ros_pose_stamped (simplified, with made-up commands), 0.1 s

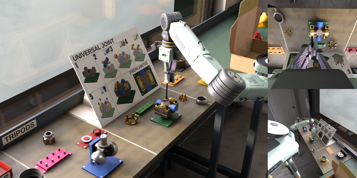R 626 20 173, 0 1 -100, 43 91 1, 4. Base. Camera 498 1368 876, 17 -86 -49, -98 -20 0
pose: {position: {x: 0.6263, y: 0.0195, z: 0.1731}, orientation: {x: 0.218, y: 0.976, z: 0.003, w: 0.001}}
gripper: {position: 0.0038}
base: {forward: 0.0000, left: 0.0000, turn_left: 0.000}

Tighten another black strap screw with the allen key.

pose: {position: {x: 0.6257, y: 0.0174, z: 0.1730}, orientation: {x: -0.007, y: 1.000, z: -0.001, w: 0.003}}
gripper: {position: 0.0001}
base: {forward: 0.0000, left: -0.0001, turn_left: 0.000}
